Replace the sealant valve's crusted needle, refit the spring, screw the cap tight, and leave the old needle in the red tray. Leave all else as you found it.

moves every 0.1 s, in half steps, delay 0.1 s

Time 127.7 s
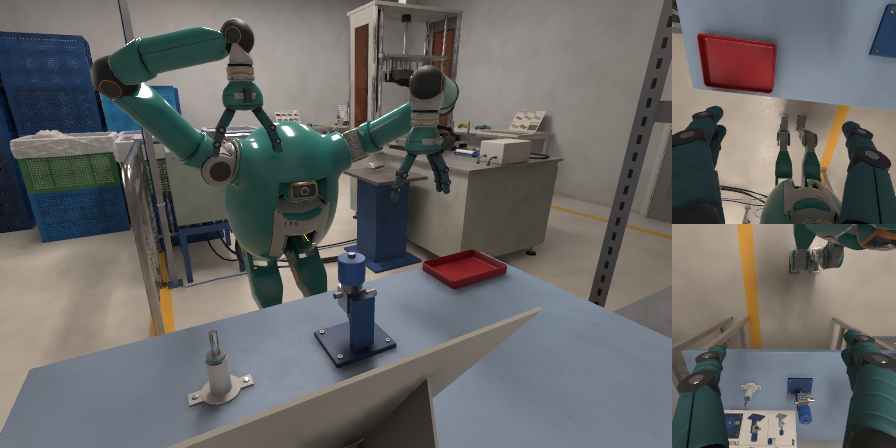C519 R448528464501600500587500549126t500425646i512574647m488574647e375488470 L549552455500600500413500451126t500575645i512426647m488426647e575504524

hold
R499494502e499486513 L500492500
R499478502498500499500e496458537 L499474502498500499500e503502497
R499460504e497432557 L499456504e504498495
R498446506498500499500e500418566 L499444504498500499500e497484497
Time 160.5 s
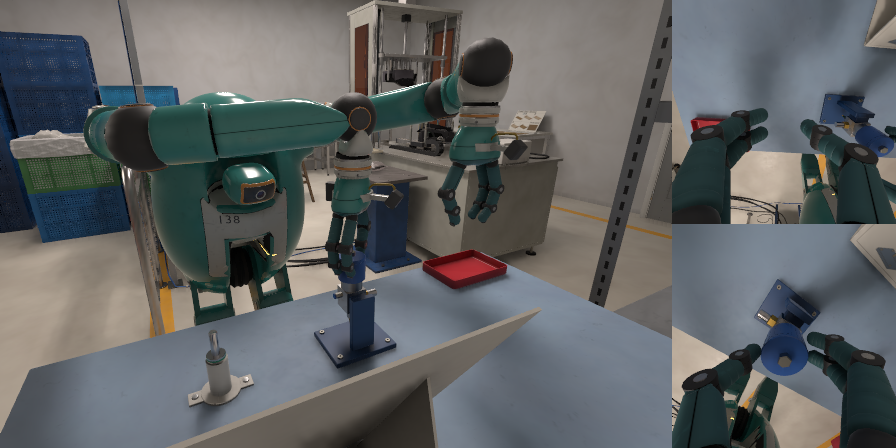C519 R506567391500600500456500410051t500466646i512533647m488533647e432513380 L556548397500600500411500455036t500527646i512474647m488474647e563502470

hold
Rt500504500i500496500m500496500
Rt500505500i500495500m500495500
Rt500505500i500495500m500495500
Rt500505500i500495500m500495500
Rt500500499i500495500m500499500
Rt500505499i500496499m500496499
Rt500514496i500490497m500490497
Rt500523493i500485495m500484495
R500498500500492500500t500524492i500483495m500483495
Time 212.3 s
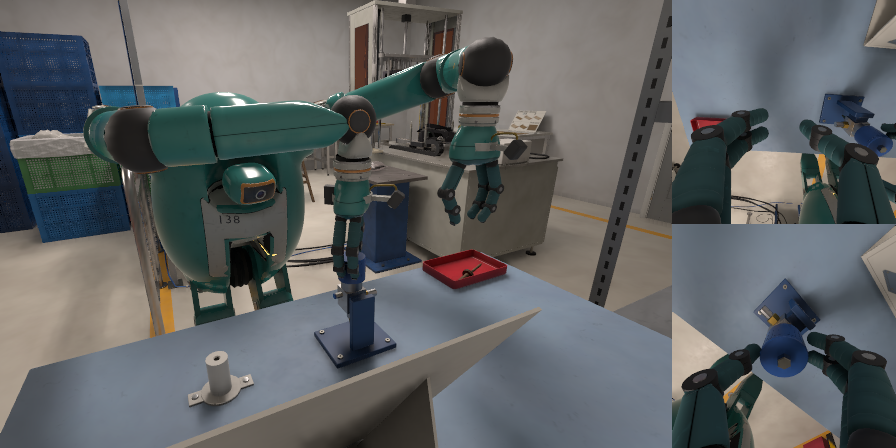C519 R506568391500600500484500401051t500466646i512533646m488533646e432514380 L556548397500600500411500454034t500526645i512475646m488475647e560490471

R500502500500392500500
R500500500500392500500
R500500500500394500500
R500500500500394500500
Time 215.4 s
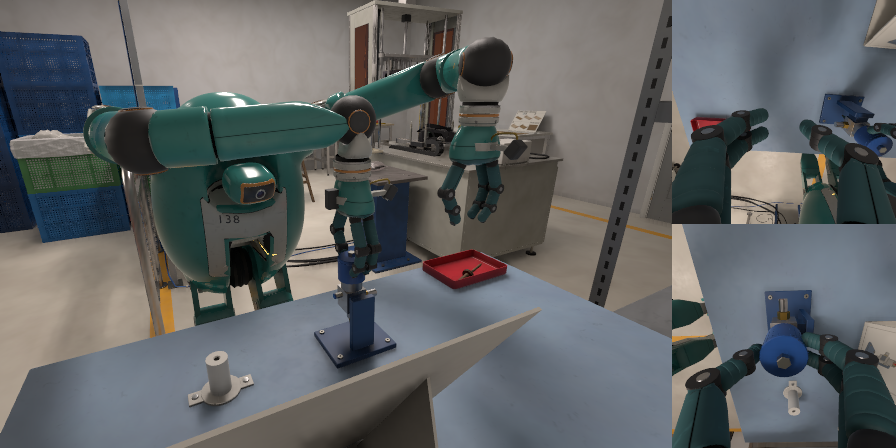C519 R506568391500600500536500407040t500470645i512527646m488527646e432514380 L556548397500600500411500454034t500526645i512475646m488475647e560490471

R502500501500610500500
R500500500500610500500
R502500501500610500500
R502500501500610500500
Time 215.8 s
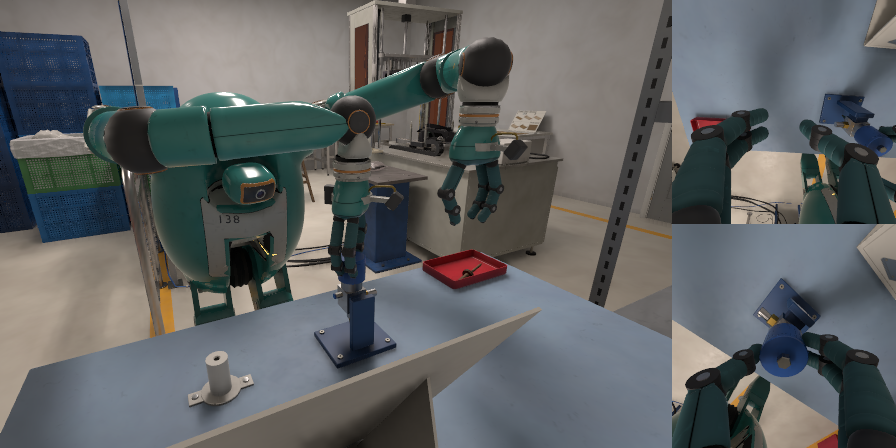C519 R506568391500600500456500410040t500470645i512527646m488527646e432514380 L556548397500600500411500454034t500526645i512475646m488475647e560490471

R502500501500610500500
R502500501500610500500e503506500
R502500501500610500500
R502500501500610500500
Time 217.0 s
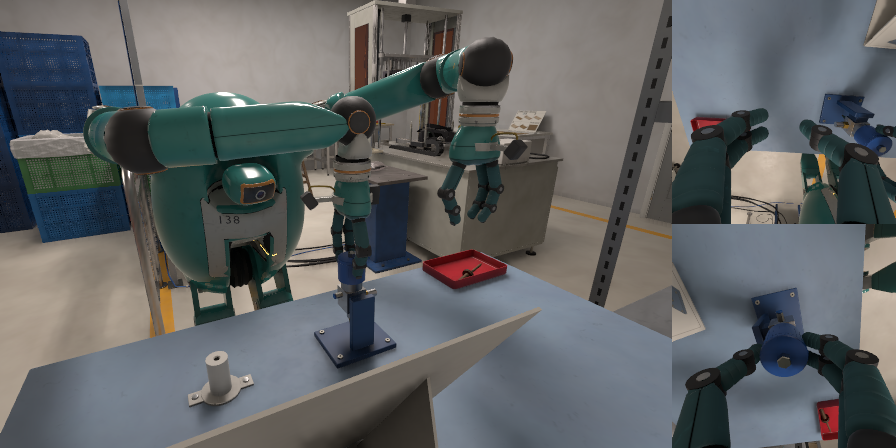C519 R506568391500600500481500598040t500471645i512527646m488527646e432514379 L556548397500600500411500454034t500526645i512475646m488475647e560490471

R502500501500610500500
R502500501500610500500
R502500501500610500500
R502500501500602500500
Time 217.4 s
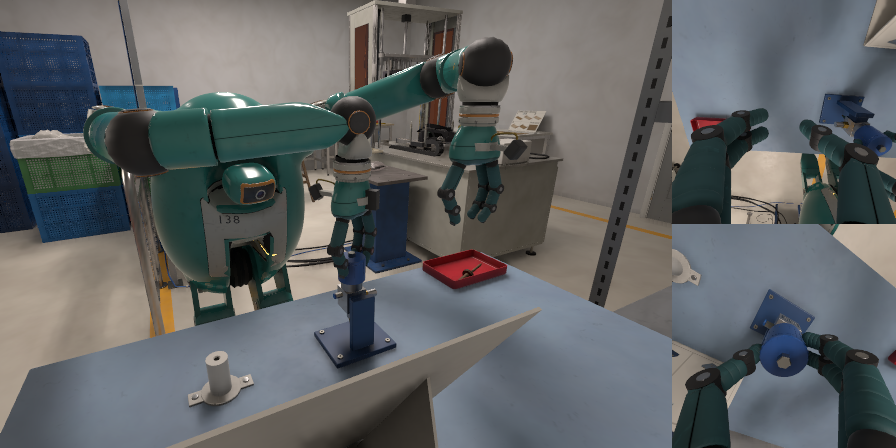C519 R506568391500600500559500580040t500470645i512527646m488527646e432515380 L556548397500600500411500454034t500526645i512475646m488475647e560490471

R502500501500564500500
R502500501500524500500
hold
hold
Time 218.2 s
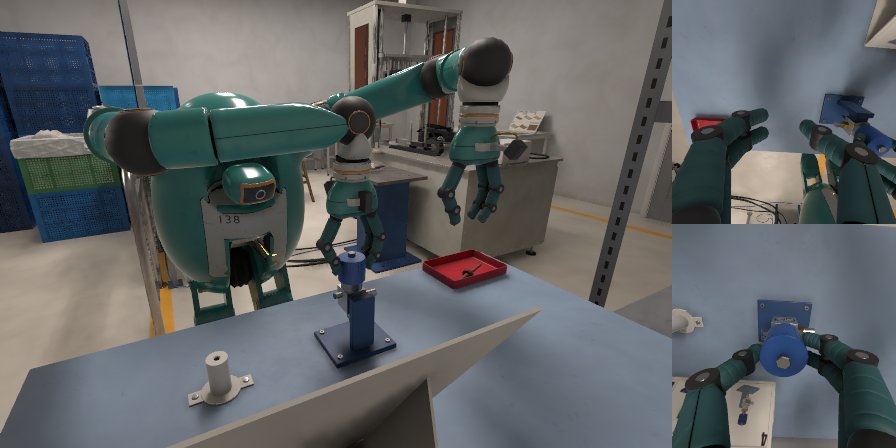C519 R506568391500600500584500555041t500469645i512527646m488527646e432514380 L556548397500600500411500454034t500526645i512475646m488475647e560490471

R500500500500434500500t500498500i500504500m500504500
R500500500500408500500t500498500m500504500
R501500498500396500500i500503500m500503500
R501500498500394500500
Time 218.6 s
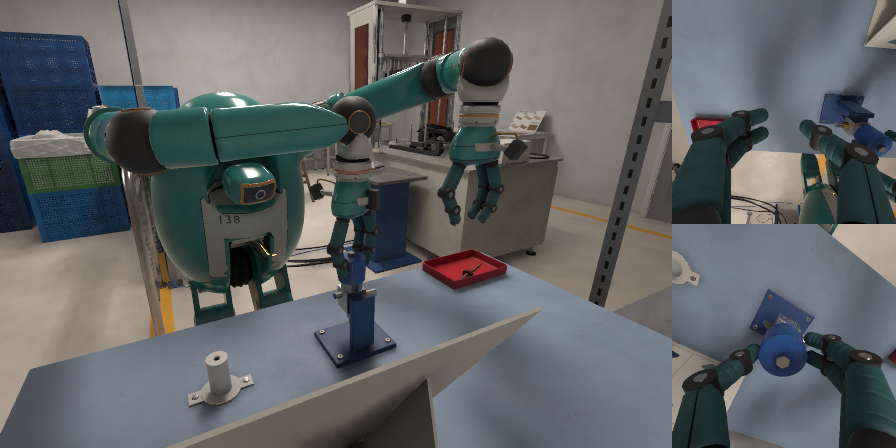C519 R506568392500600500543500590048t500466645i512530647m488531646e432514380 L556548397500600500411500454034t500526645i512475646m488475647e560490471

R500500500500394500500i500502500m500501500
R500500500500392500500i500502500m500502500
R500500500500392500500
R500500500500392500500
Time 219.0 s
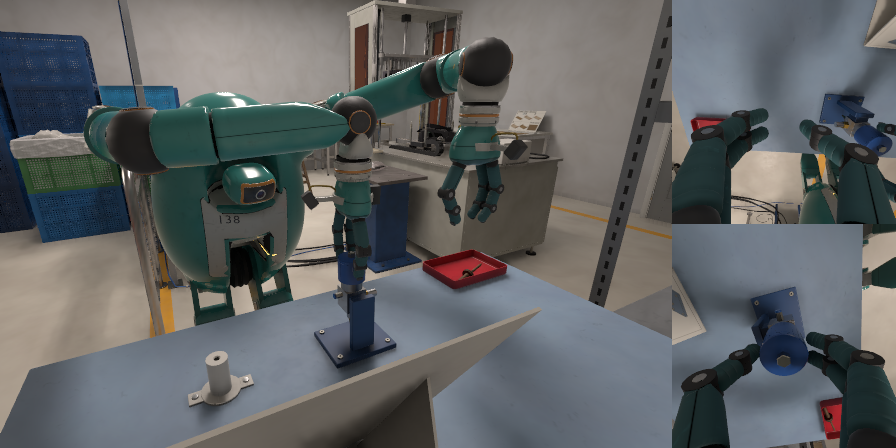C519 R506568391500600500464500593050t500466645i512532646m488532646e432514380 L556548397500600500411500454034t500526645i512475646m488475647e560490471

R500500500500394500500
R498500499500394500500
R498500499500392500500
R500500500500392500500
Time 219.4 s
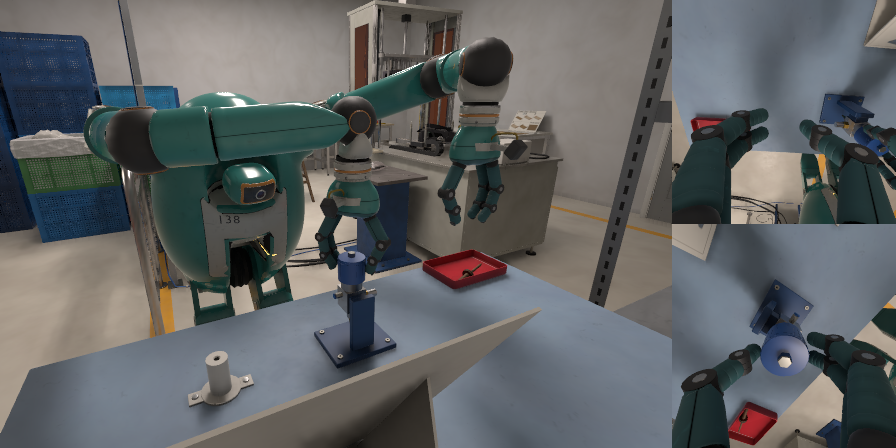C519 R506568391500600500408500539050t500466645i512533646m488533646e432514380 L556548397500600500411500454034t500526645i512475646m488475647e560490471

R500500500500394500500
R500500500500394500500
R500500500502392501500
R500500500502392501500
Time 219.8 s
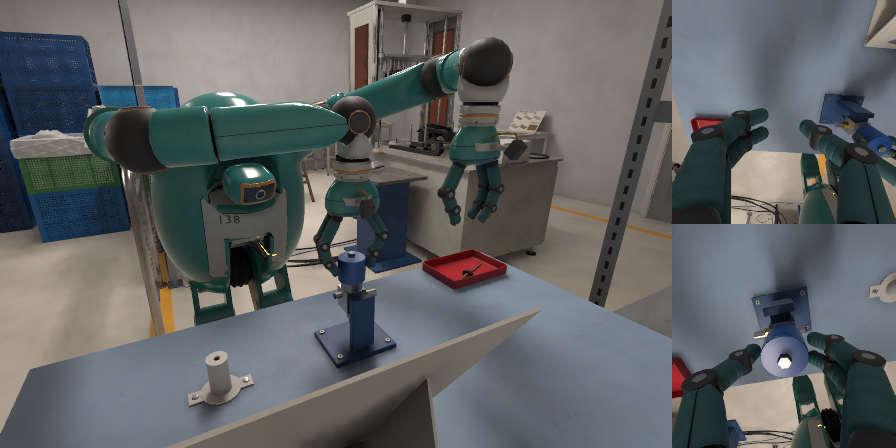C519 R506568391500600500408500461050t500466645i512533646m488533646e432514380 L556548397500600500411500454034t500526645i512475646m488475647e560490471

R502500501501394498500
R500500500501394498500
R498500499500392500500
R500500500500394500500
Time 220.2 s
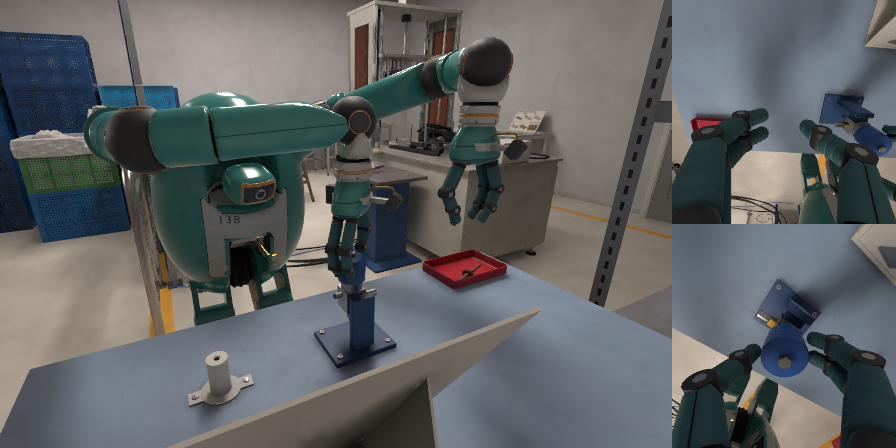C519 R506568391500600500466500406050t500466645i512533646m488533646e432514380 L556548397500600500411500454034t500526645i512475646m488475647e560490471

R500500500500394500500
R500500500500394500500
R500500500500392500500
R500500500500392500500
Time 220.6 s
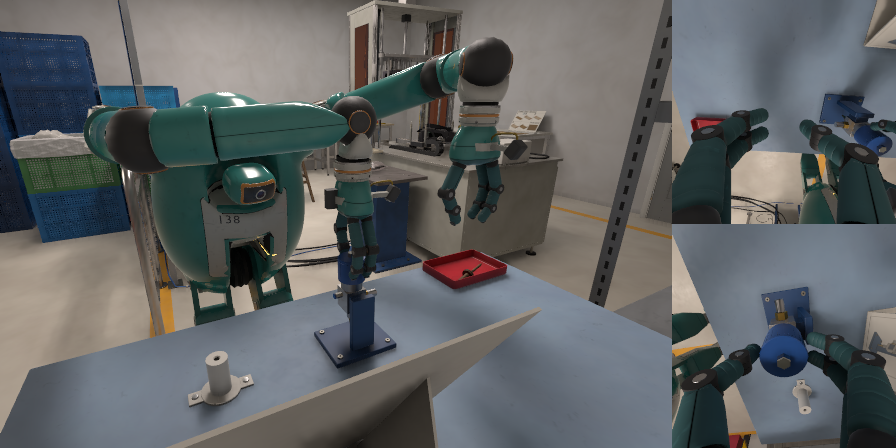C519 R506568391500600500543500410050t500466645i512533646m488533646e432514380 L556548397500600500411500454034t500526645i512475646m488475647e560490471

R500500500501392498500
R500500500501394498500
R500500500500394500500
R500500500500400500500
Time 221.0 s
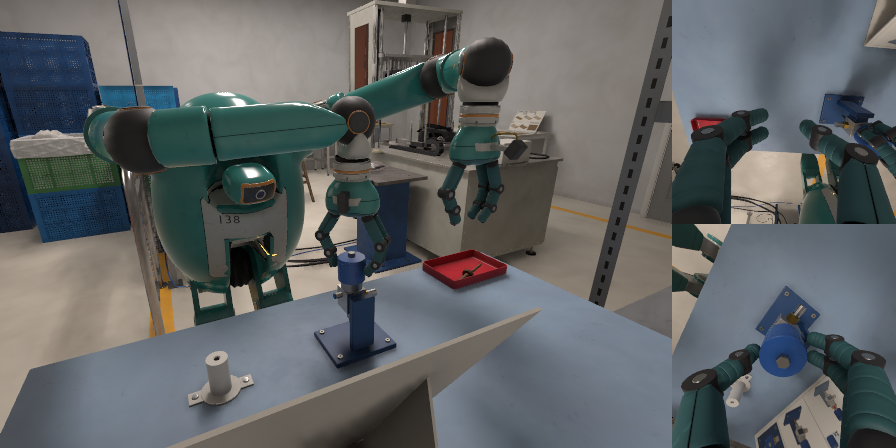C519 R506568391501600500595499469050t500466645i512533646m488533646e432514379 L556548397500600500411500454034t500526645i512475646m488475647e560490471

R500500500500438500500
R500500500500478500500
hold
hold
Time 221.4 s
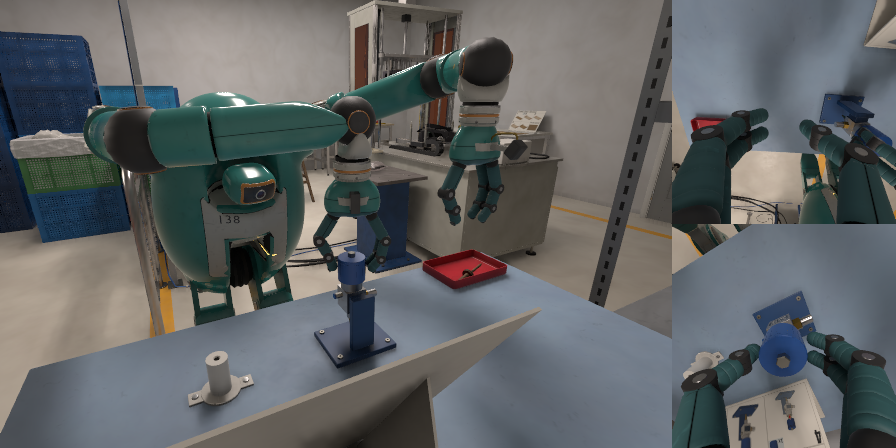C519 R506568391500600500600500507050t500466645i512533646m488533646e432514379 L556548397500600500411500454034t500526645i512475646m488475647e560490471

Rt500504500i500496500m500497500
Rt500505500i500495500m500496500
hold
Rt500499500i500495500m500496500
Rt500499500i500495500m500496500
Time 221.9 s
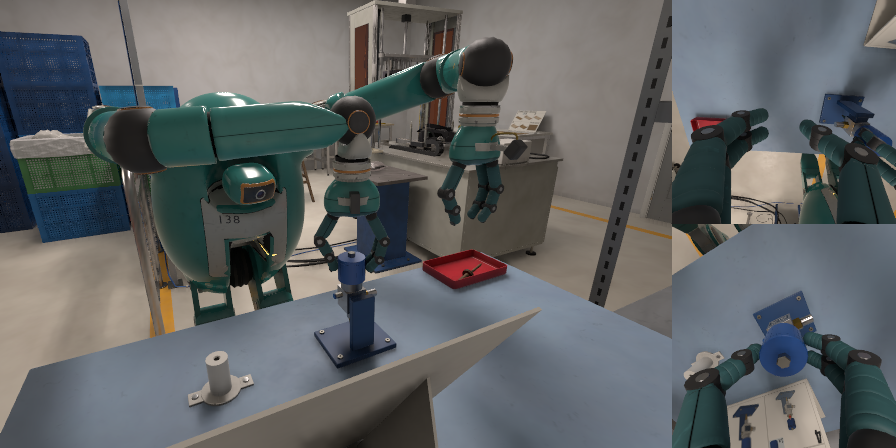C519 R506568391500600500600500507044t500468646i512529647m488530646e432514379 L556548397500600500411500454034t500526645i512475646m488475647e560490471

Ri500499500m500496500
Ri500501500m500496500
Rm500499500
Rt500509498i500493498m500495499
Rt500518495i500486496m500488497
R500502500500508500500t500524493i500481495m500483495
R500500500500546500500m500483495
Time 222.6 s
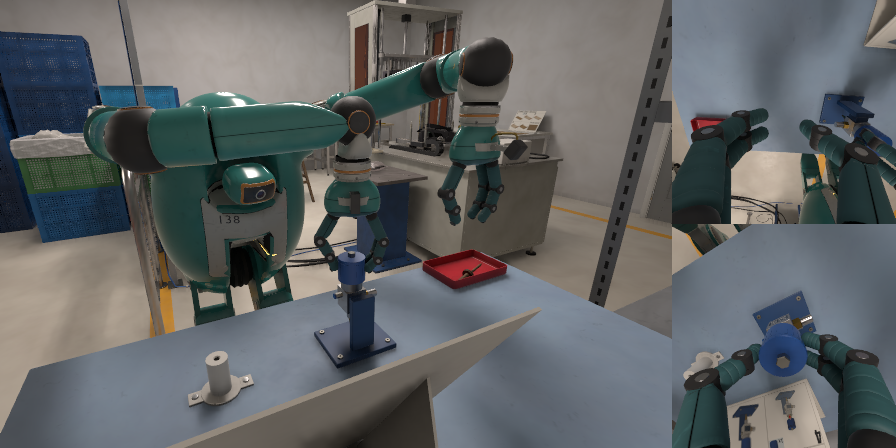C519 R506568391500600500600500506040t500469645i512526646m488526646e432514379 L556548397500600500411500454034t500526645i512475646m488475647e560490471

R500500500500588500500t500523493i500482495m500483495
R500500500500606500500
R500500500500610500500
R500500500502610501500e503506502
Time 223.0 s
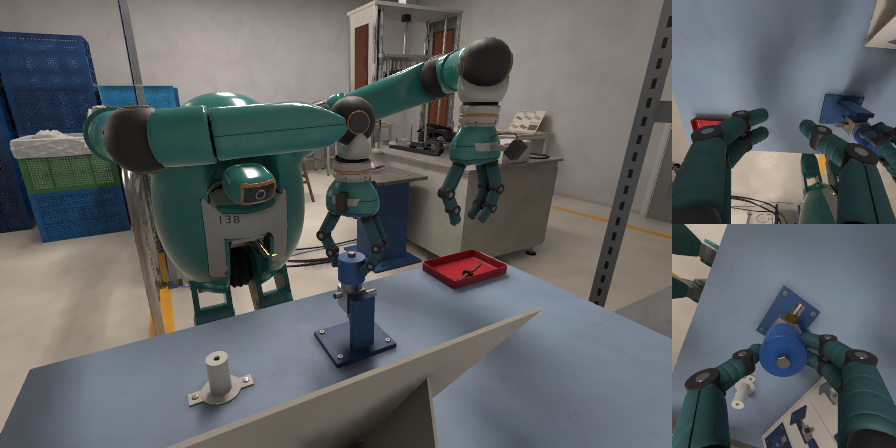C519 R506568391501600500584499445039t500470645i512526646m488526646e432514379 L556548397500600500411500454034t500526645i512475646m488475647e560490471

R502500501502610501500
R502500501499612502500
R502500501500610500500
R502500501500610500500
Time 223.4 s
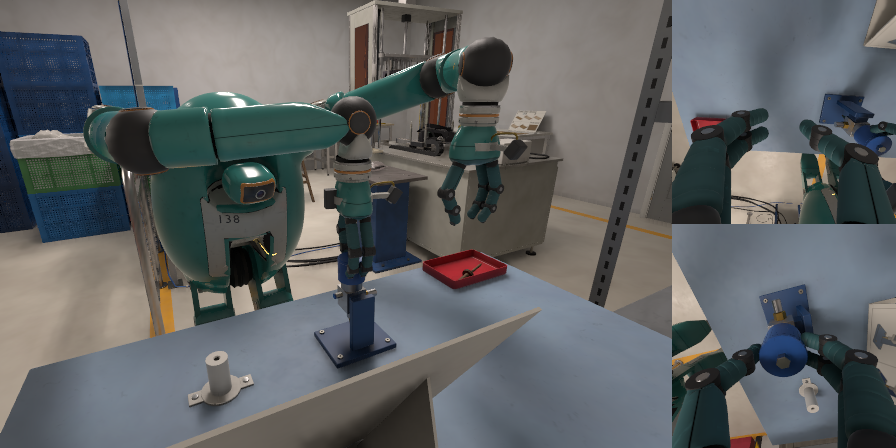C519 R506568391500600500516500401039t500470645i512526646m488526646e432514380 L556548397500600500411500454034t500526645i512475646m488475647e560490471

R502500501500612500500
R502500501500610500500
R502500501500610500500
R502500501500610500500
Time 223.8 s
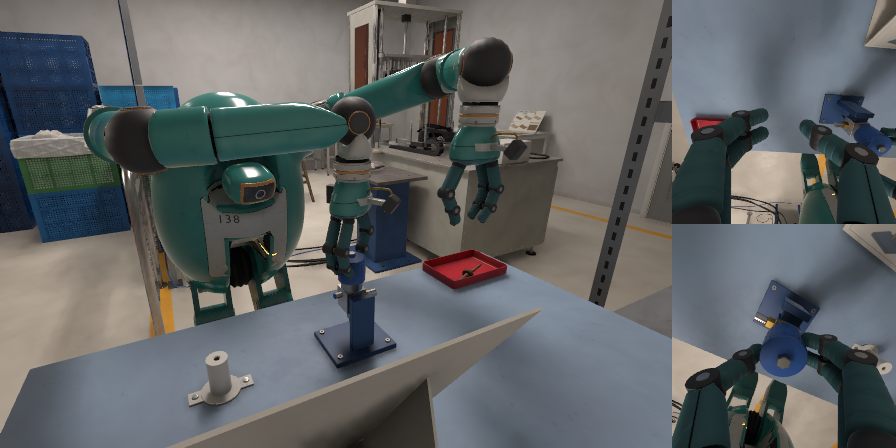C519 R506568391500600500438500422039t500470645i512526646m488526646e432514380 L556548397500600500411500454034t500526645i512475646m488475647e560490471

R502500501500610500500e501506498
R502500501500610500500
R502500501500610500500
R502500501500610500500
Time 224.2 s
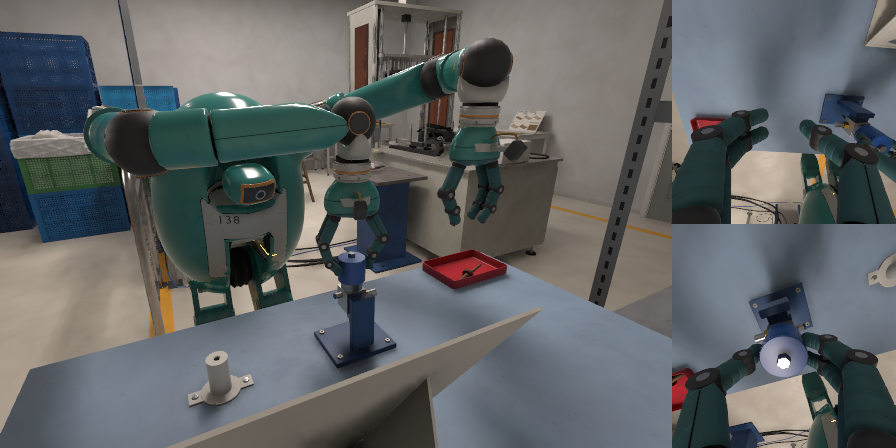C519 R506568391500600500400500493039t500470645i512526646m488526646e432515379 L556548397500600500411500454034t500526645i512475646m488475647e560490471

R503500500500610500500
R503500500500612500500
R503500500498610499500
R503500500500610500500
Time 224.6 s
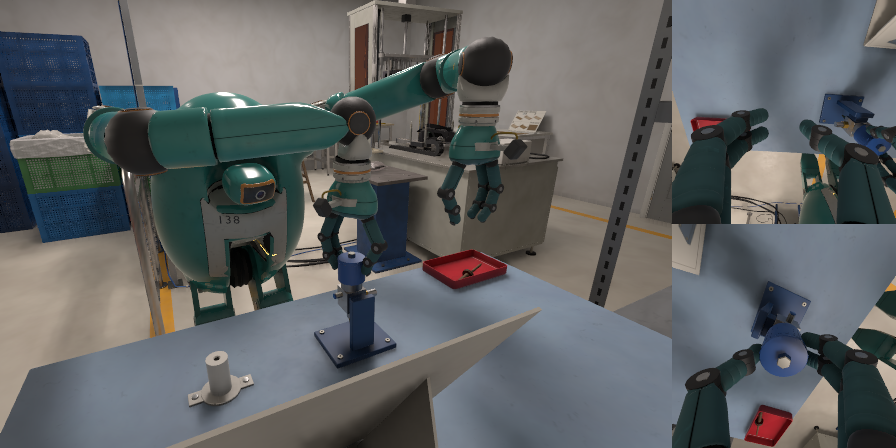C519 R506568391500600500428500569039t500470645i512526646m488526646e432514379 L556548397500600500411500454034t500526645i512475646m488475647e560490471

R503500500500610500500
R503500500499612502500e502506501
R503500500499610502500
R501500498500610500500
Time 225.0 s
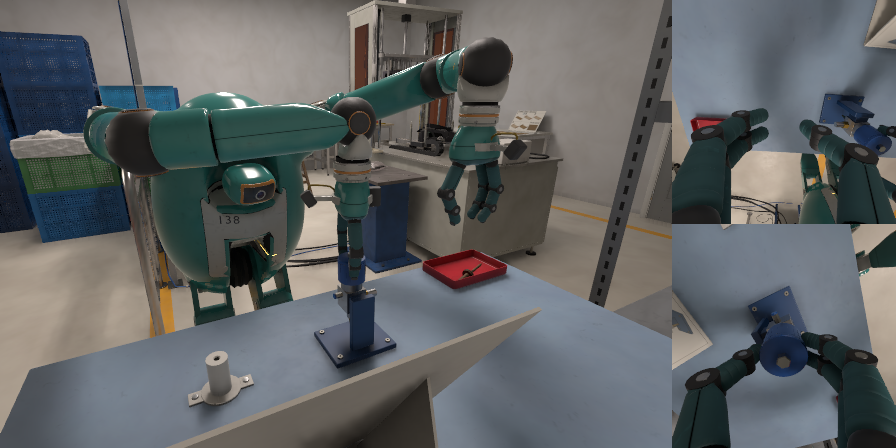C519 R506569391500600500502500600039t500470645i512526646m488526646e432515379 L556548397500600500411500454034t500526645i512475646m488475647e560490471

R500500500498610499500
R500500500498610499500
R501500498500602500500
R501500498500564500500
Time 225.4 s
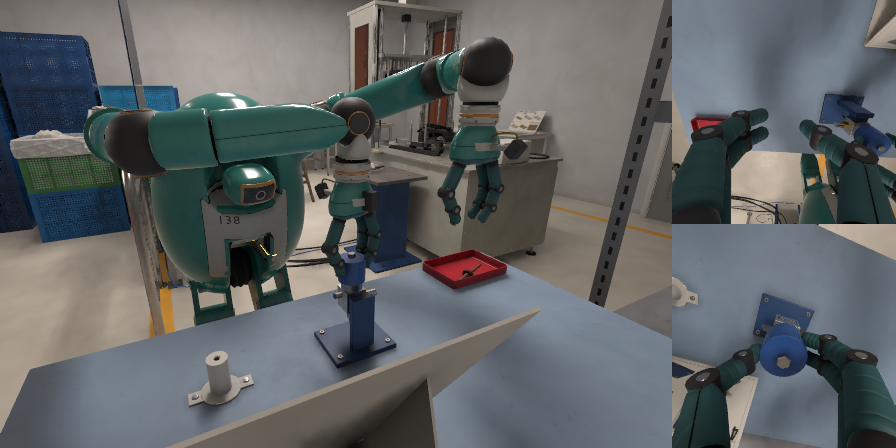C519 R506569391500600500575500567039t500470645i512526646m488526646e432515379 L556548397500600500411500454034t500526645i512475646m488475647e560490471

R500500500500524500500
hold
hold
R500500500500498500500t500517495i500486496m500486496
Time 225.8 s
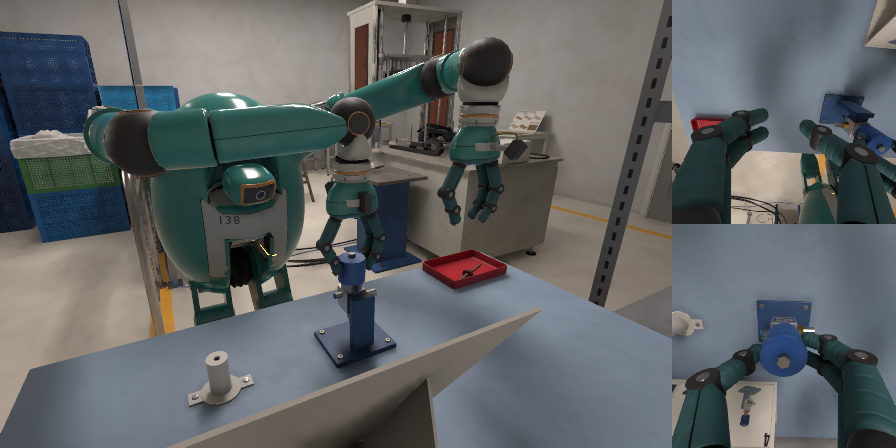C519 R506569391500600500586500551039t500470645i512526646m488526646e432515379 L556548397500600500411500454034t500526645i512475646m488475647e560490471

R500500500500494500500t500506499i500495499m500495499
R500500500500482500500t500499500i500501500m500501500
R500500500499464502500t500498500i500502500m500502500
R500500500499434502500t500497500i500503500m500503500
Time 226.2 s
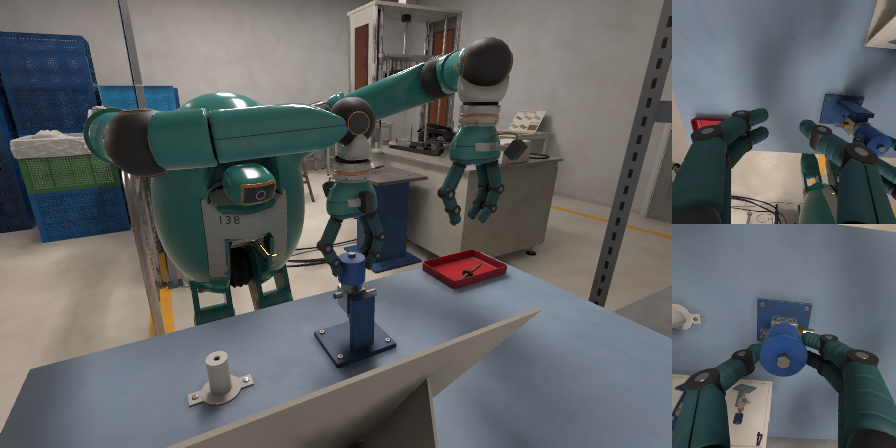C519 R506569391500600500581500559042t500468645i512527646m488527646e432515379 L556548397500600500411500454034t500526645i512475646m488475647e560490471

R500502500500408500500t500497500i500503500m500504500
R500500500500396500500t500497500i500503500
R500500500500394500500t500499500i500504500m500504500
R502500501500394500500
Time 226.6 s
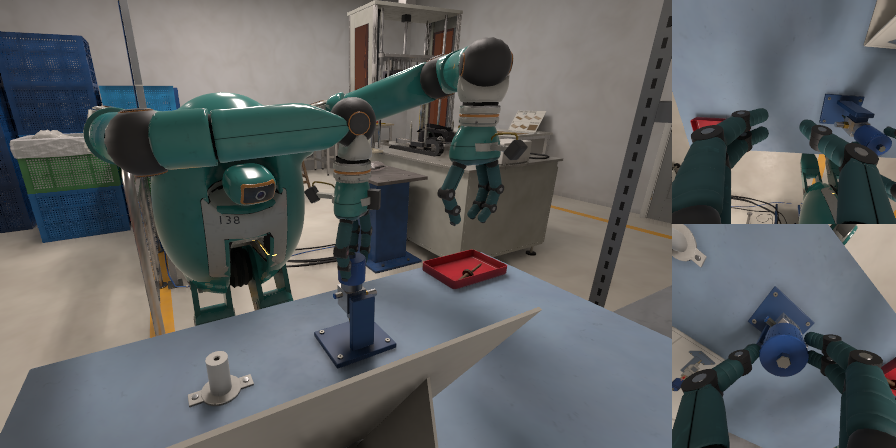C519 R506569391500600500525500597049t500465645i512531647m488531646e432515379 L556548397500600500411500454034t500526645i512475646m488475647e560490471

R500500500502394501500
R500500500502394501500
R500500500500394500500
R500500500501394498500
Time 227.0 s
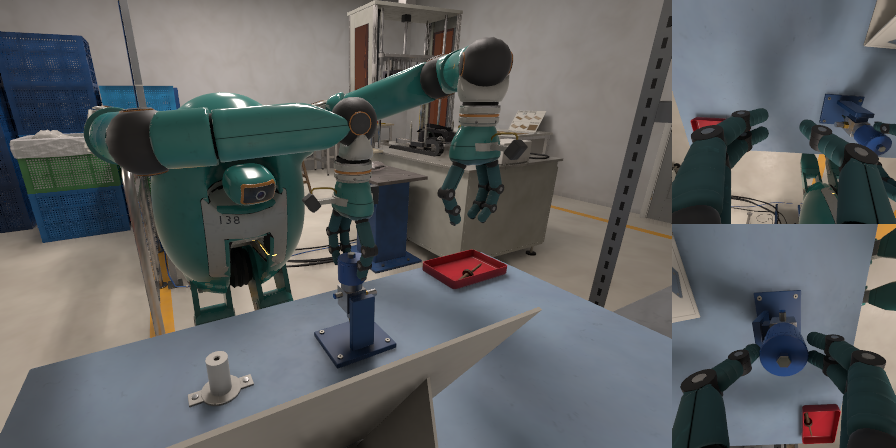C519 R506569392500600500448500585051t500465645i512533646m488533646e432514380 L556548397500600500411500454034t500526645i512475646m488475647e560490471

R500500500501392498500
R500500500500392500500
R500500500500402500500
R500500500500440500500
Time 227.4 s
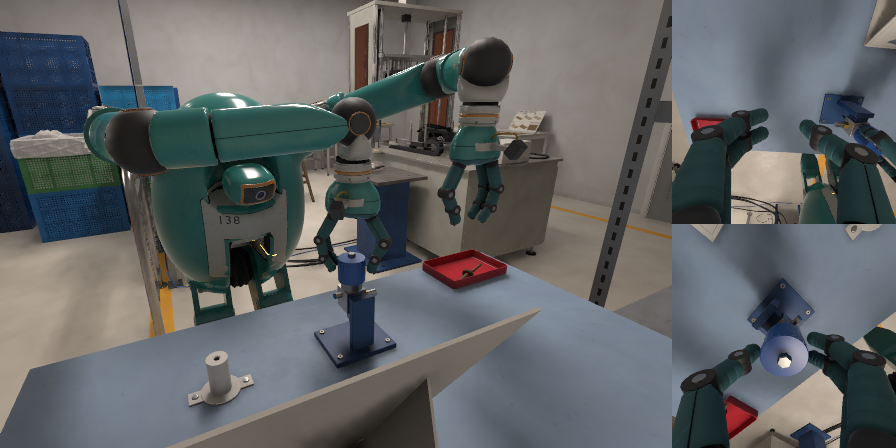C519 R506569392500600500402500522051t500465645i512533646m488533646e432514379 L556548397500600500411500454034t500526645i512475646m488475647e560490471

R500500500500478500500
hold
hold
Rt500504500i500496500m500496500
Rt500505500i500495500m500495500
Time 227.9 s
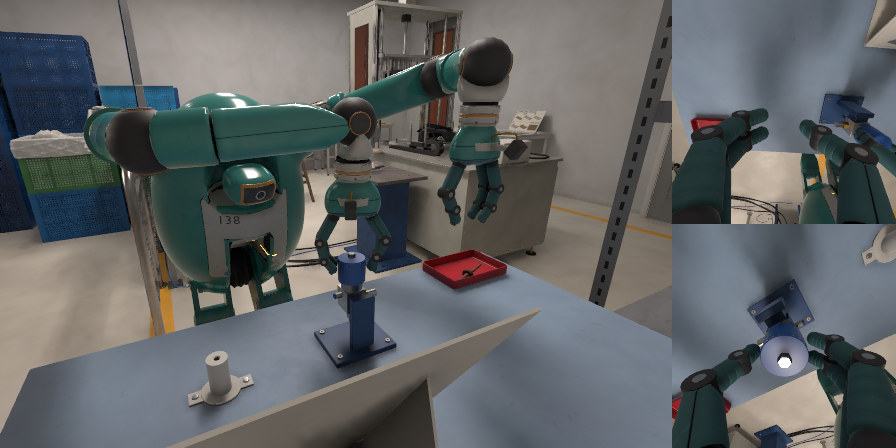C519 R506569392500600500400500504051t500465645i512533646m488533646e432514379 L556548397500600500411500454034t500526645i512475646m488475647e560490471

hold
Rt500505500i500495500m500495500
Rt500499500i500499500m500495500
Rt500503500i500497500m500498500
Rt500512497i500491498m500492498
Rt500521494i500485496m500486496
R501500498500506500500t500523492i500483495m500483495
